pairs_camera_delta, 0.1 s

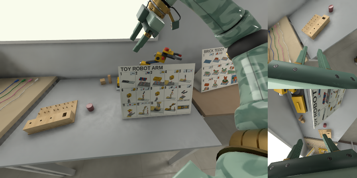R 4 -192 371, -55 47 69, 18 88 -45, 64. L -547 183 202, 7 6 100, 70 71 -9, 33. Base. Head -29 42. Camera 486, 0 -74 -67

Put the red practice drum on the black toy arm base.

R: position x=-54 y=+8 z=-8 rotation rx=-2.1 ry=+0.7 rz=-0.7 | L: position x=+0 y=+0 z=+0 rotation rx=+0.1 ry=+0.0 rz=+0.0 | base forward=+0 left=+0 turn_left=+0.0 | head pan=+0.1 tilt=+0.0
